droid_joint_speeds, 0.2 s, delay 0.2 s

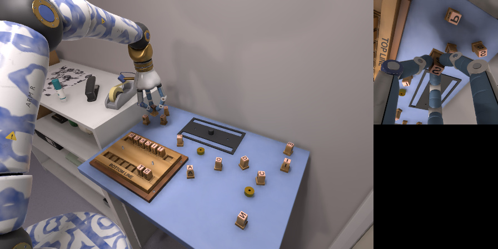R joints -38 48 -24 69 18 65 19, 590 240 103, 3 -2 -100, 100 -7 3, 15, tips 0 -14 145, 14 7 146, -15 8 146. Torso joints 512. Base. Camera 131 -263 510, 64 49 -60, 57 -82 -6

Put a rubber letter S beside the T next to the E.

[-0.51, -0.13, -0.39, 0.42, 0.20, 0.01, 1.80, 1.00, 0.000, 0.000, 0.000, 0.000, 0.000, 0.000, 0.000, 0.000, 0.000, 0.000, 0.000, 0.000, 0.00]
